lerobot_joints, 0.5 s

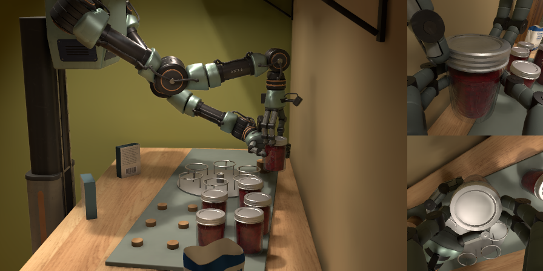R joints 48 -16 53 -12 -102 125, 634 -93 204, 0 -2 -100, -43 -90 2, 63, tips 0 -40 145, 12 40 147, -12 39 146. L joints 31 -12 36 -93 56 158, 633 -94 154, 41 -91 -11, -91 -41 1, 61, tips 0 39 145, 12 -39 147, -12 -40 147. Torso joints 932. Base. Camera 541 -1708 587, -8 97 -23, 100 8 -1
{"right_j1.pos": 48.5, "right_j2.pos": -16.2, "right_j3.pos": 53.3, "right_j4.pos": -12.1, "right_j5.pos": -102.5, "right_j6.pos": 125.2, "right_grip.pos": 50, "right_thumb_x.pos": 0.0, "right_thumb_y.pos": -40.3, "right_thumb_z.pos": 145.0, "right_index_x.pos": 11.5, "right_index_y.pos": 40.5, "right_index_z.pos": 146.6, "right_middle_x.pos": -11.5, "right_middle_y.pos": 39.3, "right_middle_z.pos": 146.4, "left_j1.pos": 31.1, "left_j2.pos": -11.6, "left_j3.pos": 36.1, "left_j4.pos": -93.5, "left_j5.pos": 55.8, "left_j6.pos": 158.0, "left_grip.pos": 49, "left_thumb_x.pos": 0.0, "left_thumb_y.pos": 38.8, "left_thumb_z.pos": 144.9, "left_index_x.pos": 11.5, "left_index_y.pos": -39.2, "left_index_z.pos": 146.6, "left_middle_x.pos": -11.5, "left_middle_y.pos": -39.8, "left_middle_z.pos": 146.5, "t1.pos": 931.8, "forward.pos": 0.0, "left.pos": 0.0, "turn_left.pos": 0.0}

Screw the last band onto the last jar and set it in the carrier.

{"right_j1.pos": 48.6, "right_j2.pos": -16.2, "right_j3.pos": 52.9, "right_j4.pos": -12.2, "right_j5.pos": -102.2, "right_j6.pos": 145.4, "right_grip.pos": 38, "right_thumb_x.pos": 0.0, "right_thumb_y.pos": -12.4, "right_thumb_z.pos": 138.3, "right_index_x.pos": 11.5, "right_index_y.pos": 17.5, "right_index_z.pos": 142.6, "right_middle_x.pos": -11.5, "right_middle_y.pos": 15.9, "right_middle_z.pos": 142.3, "left_j1.pos": 30.7, "left_j2.pos": -11.7, "left_j3.pos": 36.7, "left_j4.pos": -93.6, "left_j5.pos": 55.8, "left_j6.pos": 158.0, "left_grip.pos": 37, "left_thumb_x.pos": 0.0, "left_thumb_y.pos": 3.0, "left_thumb_z.pos": 133.3, "left_index_x.pos": 11.5, "left_index_y.pos": -9.0, "left_index_z.pos": 138.8, "left_middle_x.pos": -11.5, "left_middle_y.pos": -7.8, "left_middle_z.pos": 138.5, "t1.pos": 931.9, "forward.pos": 0.0, "left.pos": -0.1, "turn_left.pos": 0.0}
